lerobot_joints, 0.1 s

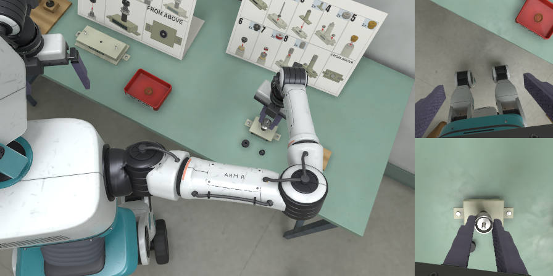R joints 60 116 -77 105 -82 74 -146, 233 -600 75, 0 0 -100, -70 -72 0, 28. L joints 118 7 -81 100 -60 96 -83, 302 -38 285, 0 0 -100, 0 -100 0, 128. Torso joints 329. Base. Camera -147 -298 1044, 34 -10 -94, -14 -99 6
{"right_j1.pos": 60.5, "right_j2.pos": 115.6, "right_j3.pos": -76.6, "right_j4.pos": 105.4, "right_j5.pos": -81.6, "right_j6.pos": 73.6, "right_j7.pos": -145.8, "right_grip.pos": 22, "left_j1.pos": 117.8, "left_j2.pos": 6.8, "left_j3.pos": -80.8, "left_j4.pos": 100.2, "left_j5.pos": -60.4, "left_j6.pos": 96.4, "left_j7.pos": -82.7, "left_grip.pos": 100, "t1.pos": 328.7, "forward.pos": 0.0, "left.pos": 0.0, "turn_left.pos": 0.0}

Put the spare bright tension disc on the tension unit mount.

{"right_j1.pos": 60.3, "right_j2.pos": 115.3, "right_j3.pos": -77.3, "right_j4.pos": 105.3, "right_j5.pos": -81.9, "right_j6.pos": 72.7, "right_j7.pos": -145.7, "right_grip.pos": 18, "left_j1.pos": 117.8, "left_j2.pos": 6.8, "left_j3.pos": -80.8, "left_j4.pos": 100.2, "left_j5.pos": -60.4, "left_j6.pos": 96.4, "left_j7.pos": -82.7, "left_grip.pos": 100, "t1.pos": 328.7, "forward.pos": -0.2, "left.pos": 0.0, "turn_left.pos": 0.0}
